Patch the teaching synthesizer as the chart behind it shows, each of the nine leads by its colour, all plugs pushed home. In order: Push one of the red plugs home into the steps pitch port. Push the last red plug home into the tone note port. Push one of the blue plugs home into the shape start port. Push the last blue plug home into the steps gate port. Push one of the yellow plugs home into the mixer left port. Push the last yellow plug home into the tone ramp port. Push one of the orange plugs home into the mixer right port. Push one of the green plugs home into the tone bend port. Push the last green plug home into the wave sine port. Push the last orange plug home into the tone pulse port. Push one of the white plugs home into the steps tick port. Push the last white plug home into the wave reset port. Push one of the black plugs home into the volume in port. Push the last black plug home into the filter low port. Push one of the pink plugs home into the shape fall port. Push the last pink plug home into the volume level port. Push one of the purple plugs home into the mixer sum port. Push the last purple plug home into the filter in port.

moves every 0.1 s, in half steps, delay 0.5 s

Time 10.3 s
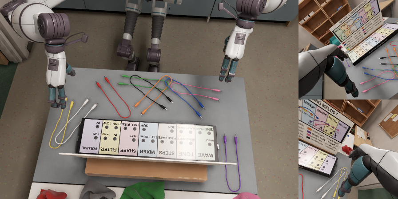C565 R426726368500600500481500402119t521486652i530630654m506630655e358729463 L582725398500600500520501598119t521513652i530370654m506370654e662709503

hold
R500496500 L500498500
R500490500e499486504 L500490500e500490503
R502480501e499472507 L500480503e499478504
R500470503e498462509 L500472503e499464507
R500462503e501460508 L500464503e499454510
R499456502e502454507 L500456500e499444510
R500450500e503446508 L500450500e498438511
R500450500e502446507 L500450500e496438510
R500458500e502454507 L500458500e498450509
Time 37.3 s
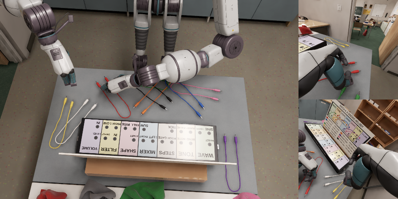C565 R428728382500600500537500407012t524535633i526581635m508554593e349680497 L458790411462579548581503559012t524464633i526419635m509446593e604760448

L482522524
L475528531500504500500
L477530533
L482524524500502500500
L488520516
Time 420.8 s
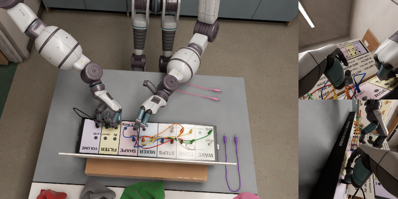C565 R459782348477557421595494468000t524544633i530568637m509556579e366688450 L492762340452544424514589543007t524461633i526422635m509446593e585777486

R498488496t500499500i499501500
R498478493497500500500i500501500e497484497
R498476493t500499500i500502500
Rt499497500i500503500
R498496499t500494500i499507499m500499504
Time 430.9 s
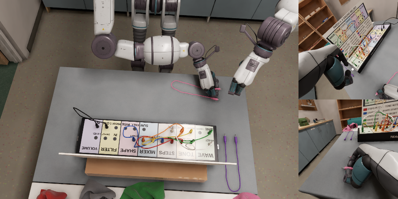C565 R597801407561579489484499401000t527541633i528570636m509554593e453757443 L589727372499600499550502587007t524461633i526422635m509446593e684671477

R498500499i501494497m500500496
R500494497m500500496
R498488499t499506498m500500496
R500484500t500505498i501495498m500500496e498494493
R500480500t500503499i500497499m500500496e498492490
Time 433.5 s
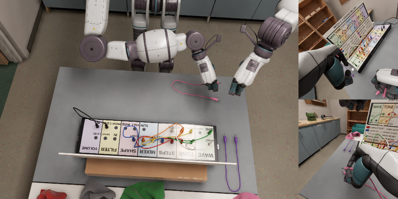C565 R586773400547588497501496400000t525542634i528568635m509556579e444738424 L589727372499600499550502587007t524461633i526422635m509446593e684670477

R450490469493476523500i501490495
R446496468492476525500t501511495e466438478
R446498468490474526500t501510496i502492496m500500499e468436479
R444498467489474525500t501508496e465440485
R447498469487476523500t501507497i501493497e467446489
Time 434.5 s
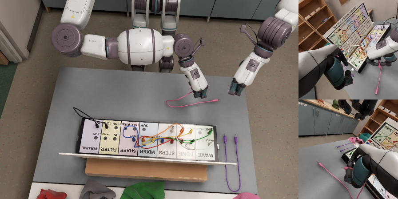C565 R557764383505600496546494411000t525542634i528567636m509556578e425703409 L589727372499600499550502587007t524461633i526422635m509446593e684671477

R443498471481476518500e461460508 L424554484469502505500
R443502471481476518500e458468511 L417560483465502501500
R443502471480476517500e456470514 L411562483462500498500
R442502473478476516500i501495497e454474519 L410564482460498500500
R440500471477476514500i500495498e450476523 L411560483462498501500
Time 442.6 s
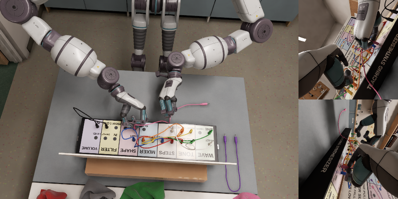C565 R491777345500548412599490494000t524545634i527570636m508554593e375701443 L530767356520557420544568559007t524461633i526422635m509446593e637747462

Rm500500496
Rm500500496
Rm500500496
hold
R500504500m500500497
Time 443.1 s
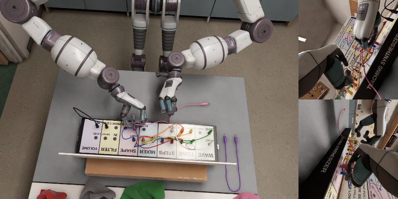C565 R491777345500548412599490494000t523547633i528568635m509554587e375701443 L530768356520557420544568559007t524461633i526422635m509446593e637747462

R499508502
R497516500m500501498
R496524499
R494530500i504480488m500502498
R493528499
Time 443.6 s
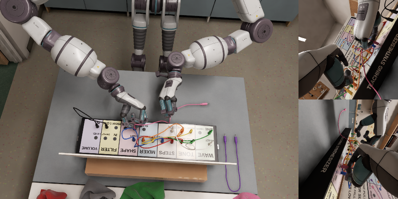C565 R491777345500548412599490494000t523547633i528568635m509554582e375701443 L530768356520557420544568559007t524461633i526422635m509446593e637747462

hold
hold
hold
R494522500 L500498494
R497512500t505517490i504483490m500499502e500498497 L502496494502502501500
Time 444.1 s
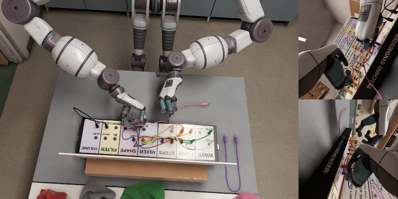C565 R491779345500548412599489495000t523547633i528568635m509556579e376703444 L530768356520557420544568559007t524461633i526422635m509446593e637747462

R499504502t503507496i501494496m500499506e501492496 L508492497505506504500
R499502502t502495500i499506500m500498510e500496500 L518484497512510508500
R500500503t502492501i499509501m500500507e499500502 L528478501518514510500
R501494508t501491501i499510501m499501508e496496502 L533478505520516510500
R501482517i499506501m499500506e490486505 L534476506520516510500
R500466524t500498500i500501500m500500504e486474507 L540470506522514511500
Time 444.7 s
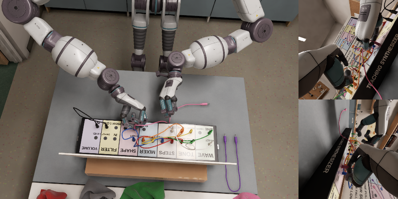C565 R491779345500548413599489494000t523547633i528568635m509555580e375703444 L530768357519558421544567560007t524461633i526422635m509446593e639746462

R500460530t500501500i500499500e483468507 L546470508525512508500
R501456533501500498500t500501500e482464505 L550466510526510507500
R506456535503502500500 L553464512527508505500
R514466539506506500500 L559462512529506504500
R521476543511508499500 L565456511528506501500
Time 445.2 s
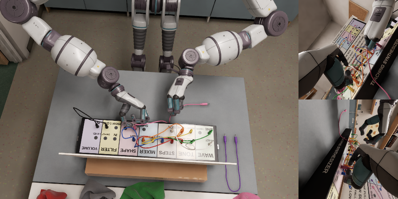C565 R491776347500548412599490495008t524538633i526579635m508554593e374700444 L537762358504571430546561564007t524461633i526422635m509446593e655731462

R530492548517512499500 L573450514531506501500
R536502550521516497500e523486464 L582444516535504499500
R543510551524518497500 L589440517540502500500
R544510547525520496500 L589438517540500500500
R546512538528522495500 L589440517538500499500
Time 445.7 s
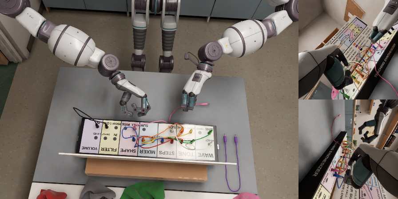C565 R493766357498551414599490492007t524539633i526578635m509554593e371691444 L551753362495585448549547573007t524461633i526422635m509446593e670707464

R546514530529522494500 L583442517537498498500
R546514517528522493500e551508454 L572448515530498497500
R546514511526522491500e550510459 L558460513524498494500
R546512506526522488500e549512463 L540474509517498493500
R544514504528524487500 L526486504511498496500
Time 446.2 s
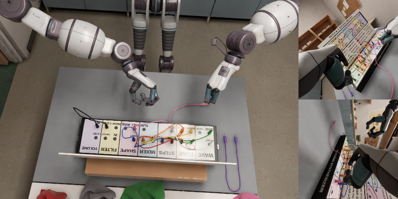C565 R501767369489565425597490477007t524539633i526578635m509554593e377690436 L570740367495596474551525582007t524461633i526422635m509446593e680684470

R544514501526524486500 L511492502
R543514500525522487500
R543514500523522486500 L500502500501500498500
R543514500523522483500e533524487
R541516502523524480500e529526491
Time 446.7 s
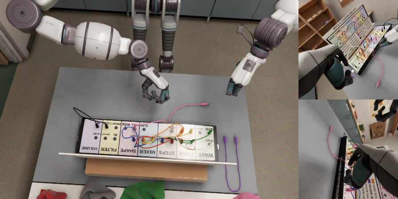C565 R513771375481583447589492455007t524539633i526578635m509554593e389693425 L588729372498600496550504586007t524461633i526422635m509446593e684672477

R541514502520524480500
R541516504520522480500
R540516503518522479500
R538516502518524476500
R539518505518524476500
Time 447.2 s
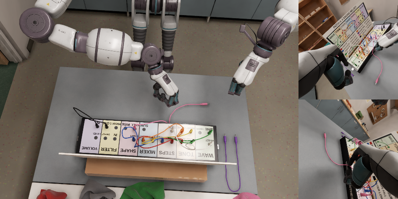C565 R526776377485595474575494434007t524539633i526578635m509554593e401701419 L589728372499600499550501587007t524461633i526422635m509446593e684671477

R537518503515524476500e516540512
R539518505514522475500
R539518505514522475500
R537518503511524475500
R537518506510524474500
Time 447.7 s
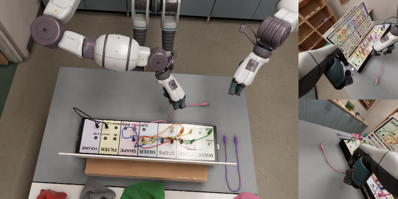C565 R537780378501600495557495418007t524539633i526578635m509554593e408712421 L589728372499600499550501587007t524461633i526422635m509446593e684671477

R537520509511524472500
R539520510508524473500
R539520513507524471500e518564543
R538520515505526473500e520566550
R538520517504526471500e523568555
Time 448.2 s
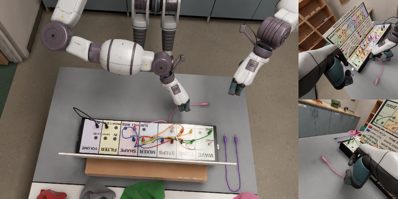C565 R548785380523597506537496407007t524539633i526578635m509554593e412724426 L589728372499600499550501587007t524461633i526422635m509446593e684671477

R537518519503522473500e524566558
R531518516501520477500e523560555
R522512511500514484500
R515508508499508489500
hold
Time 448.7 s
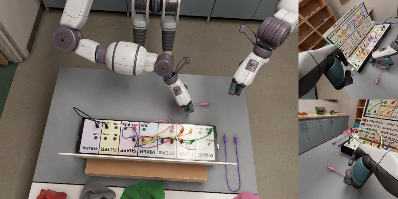C565 R560789383548588505514498401007t524539633i526578635m509554593e417741438 L589728372499600499550501587007t524461633i526422635m509446593e684671477

R502502501498502499500
hold
hold
R507506501t500498500i500502500
R518512500500498500500t500496500i500503500
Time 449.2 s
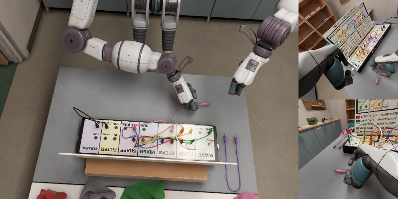C565 R566792386561579500502499400007t524539633i526578635m509554593e421750446 L589728372499600499550501587007t524461633i526422635m509446593e684671477

R534524498500496500500t500497500
R544530496500494500500
R544530499500494500500e537506488
R534524498500496500500
R521520497500498500500
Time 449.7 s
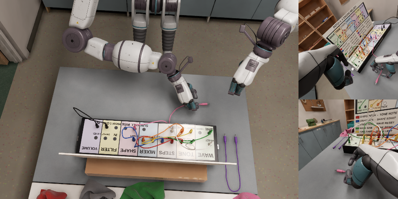C565 R567792386562579499501498400008t524539633i526578635m509554593e422751447 L589728372499600499550501587007t524461633i526422635m509446593e684671477

R511520499
R504518501
R500516500
R500516500t499499501
Ri499501500
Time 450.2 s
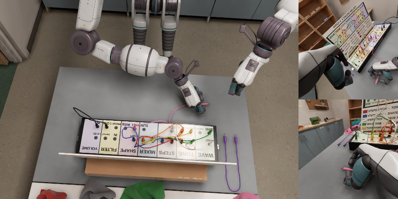C565 R578799385562579502505498400012t524536633i526581635m509554593e432753445 L589728372499600499550501587007t524461633i526422635m509446593e684671477

Rt497498502
hold
Rt496497503
Rt498502502i500498501
R500512497t498503502i500496501
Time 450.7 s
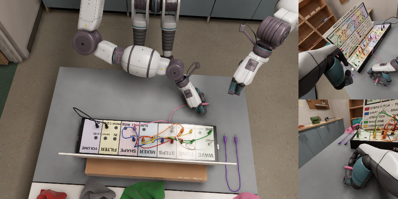C565 R578801386562578502506498400011t526537632i526581635m509554593e433754446 L589728373499600499550501587007t524461633i526422635m509446593e684671477

R500510497t498503501
Ri500495500
Ri501495500
Rt498502500i501495500
Rt498502501i501495500
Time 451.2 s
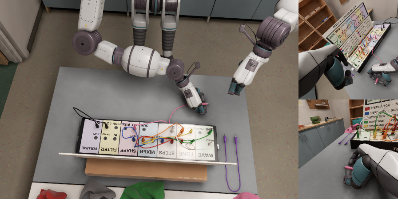C565 R579801386562578503506499400010t526537632i526581635m509555593e433754446 L589728373499600499550501587007t524461633i526422635m509446593e684671476

Rt498503501i500495500
Rt498503501i500495500
Rt498499501i499500500
Rt498502500i501497499m500500499
Rt498505498i501495497m500499496
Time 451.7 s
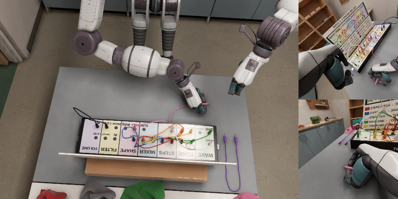C565 R579801386562578502506499400003t526540632i527572635m509555593e433754446 L589728373499600499550501587007t524461633i526422635m509446593e684671477

R498508499t498507498i501494497
R498502499m500500496
R500498497m500500496
R498492496m500500496
R497486497m500500496e495490490
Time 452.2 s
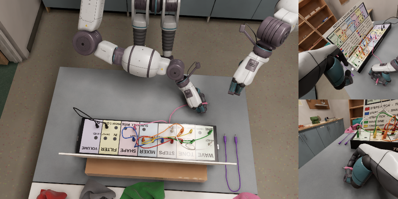C565 R579801386562578502506499400000t527541633i528569635m509555592e433754446 L589728373499600499550501587007t524461633i526422635m509446593e684671477

R498482499t500504499i500496499m500500496
R500474500t500502499i500498499m500500496
R500460503m500501498
R500452500
R500460500m500501501e495484482
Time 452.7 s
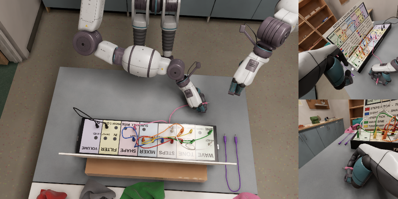C565 R579801386562579502505499400000t525542633i527568635m509554586e433754446 L589728372499600499550501587007t524461633i526422635m509446593e684671477

R500476500e496488486
hold
hold
hold
R494492498500498503500t501504498i501496498
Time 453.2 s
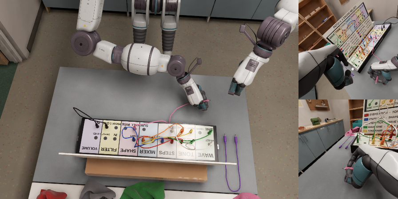C565 R578792385562579502505498400000t524542633i527568635m509555581e431752443 L589728372499600499550501587007t524461633i526422635m509446593e684671477

R487480494500496506500m500500498
R474462488499492510500t501505498i501495498
R462450483498488514500m500500497
R450438478497486519500e460426443
R446434477497486521500t501506498i501495498
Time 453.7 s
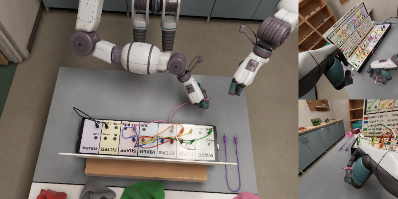C565 R578789385562579502505498400000t524542633i527568635m509555582e431750442 L589728372499600499550501587007t524461633i526422635m509446593e684671477

R443438477497484524500t501507497i501494497
R445448478497484524500t501508497i501493497
R443458477496484523500t501509496i501492496e464424463
R442466475494484524500t502510495i502491495e464426468
R437474474494484524500e464432474 L493502496497502500500
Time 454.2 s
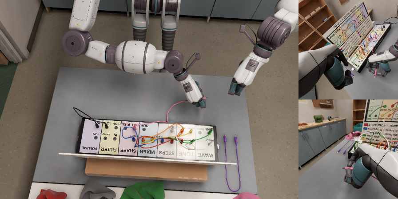C565 R570779382553585505513497401000t525542633i528568635m509555579e424739433 L589728372499600499550501587007t524461633i526422635m509446593e684671477

R439482476493482523500t501511496i502490495e466438481 L483504493496504502500
R433488473490482526500 L464508487492506506500
R427490471489480528500 L448510481485508508500
R423496472489480528500 L428518476481510510500e485526466
R422496471486478528500t501509496i501491495 L413518472477512511500
